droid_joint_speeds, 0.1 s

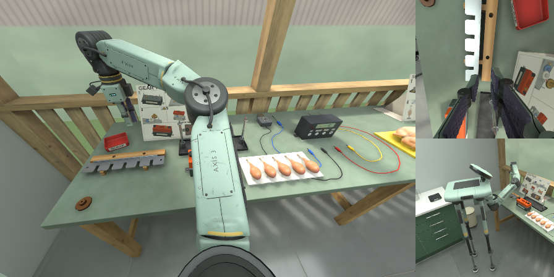R joints -16 118 -88 65 -65 104 -35, 588 461 1023, 0 -1 -100, 87 49 0, 21. Torso joints 580. Base. Head 18 40. Camera 237 26 1319, 73 23 -64, 30 -95 0

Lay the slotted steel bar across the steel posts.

[-0.40, -0.14, -0.15, -0.06, -0.07, -0.17, 0.37, 0.83, 0.000, 0.000, 0.000, 0.00, 0.00, 0.00]
